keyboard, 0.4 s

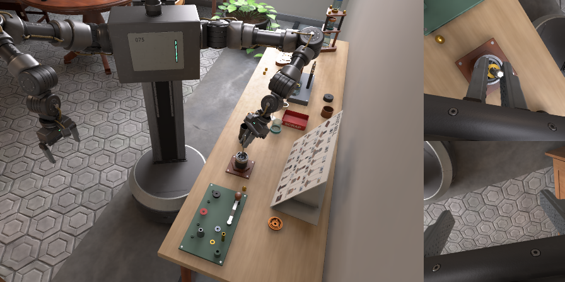R -512 802 748, 0 100 0, -44 0 -90, 110. L 164 885 882, -45 87 -20, -41 0 91, 16. Base. Camera 1764, 2 70 71, 100 -3 0

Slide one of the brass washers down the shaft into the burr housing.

L> f52 x2
